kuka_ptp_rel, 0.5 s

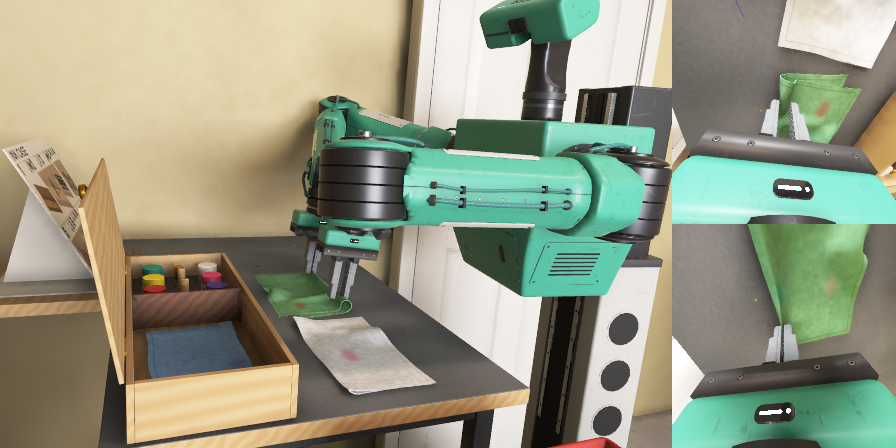R joints 112 52 -121 135 82 -69 163, 433 -211 27, 14 2 -99, 98 16 14, 2. L joints 92 11 -97 119 81 -86 28, 405 -49 26, 14 2 -99, 98 16 14, 16. Torso joints 557. Base. Camera 632 881 351, -22 -96 -20, -98 21 6

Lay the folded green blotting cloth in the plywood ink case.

R: GRIP(0.0)
L: PTP_REL {A1 -1.12, A2 0.55, A3 2.58, A4 -0.71, A5 5.63, A6 0.21, A7 -1.71}
